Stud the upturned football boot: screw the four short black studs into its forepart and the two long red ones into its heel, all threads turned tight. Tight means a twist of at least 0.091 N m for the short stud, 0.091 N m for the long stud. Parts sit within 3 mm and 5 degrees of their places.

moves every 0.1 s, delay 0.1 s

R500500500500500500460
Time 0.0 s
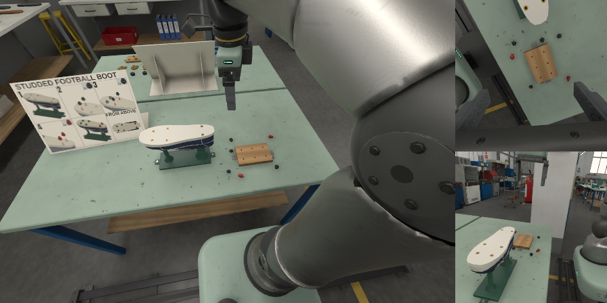C552 R504570353508599506513493599110e531518265

R503503500501502500460
R508507499502505501460
R516515497503510501460
R525523496504516502464
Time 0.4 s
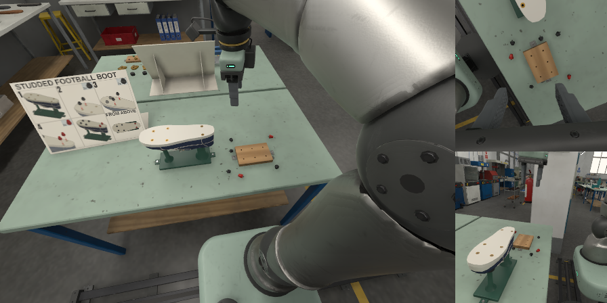C552 R508573352508599508521490597032e531518262

R532530495506521503500
R538535493507524504500
R541538493508526504500
R543539493508527505500
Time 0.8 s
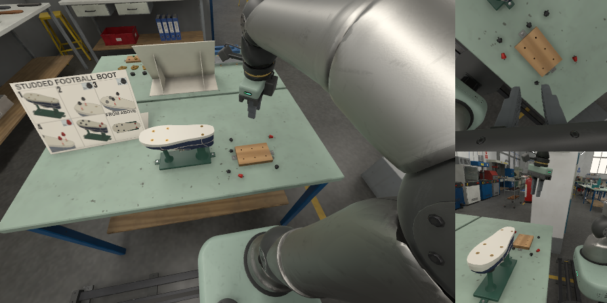C552 R524588350507599516554483582026e533519252

R542539493508526506500
R542539493507526506500
R539536493507524506500
R534531494506521505500
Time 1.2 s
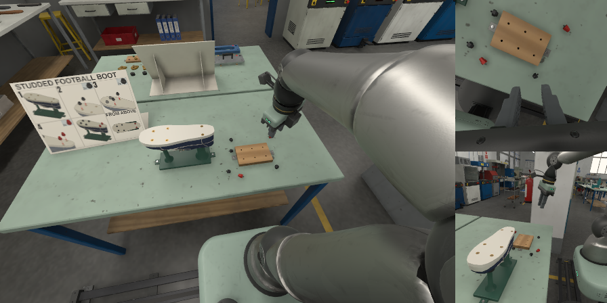C552 R542606346505597524583482553026e533520246

R526523495505516504500
R518516498503511503500
R510509498502506502500
hold
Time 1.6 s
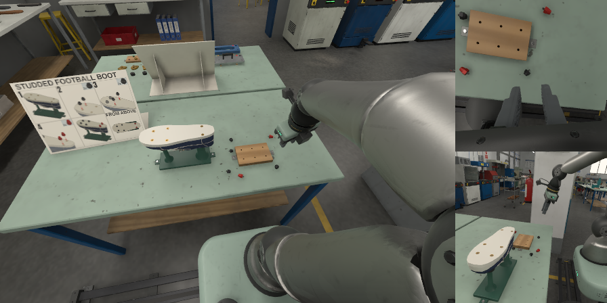C552 R550613345505596529592484536026e533520247

R500500500
hold
hold
hold
R496503504
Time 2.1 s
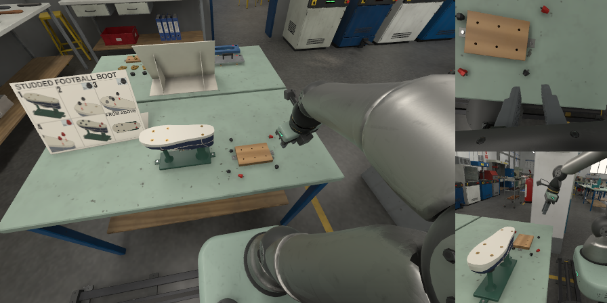C552 R550613345505596529592484536026e533520247

R490506509500500501500
R482510516500500502500
R476514521501500502500
R470518527501500503500
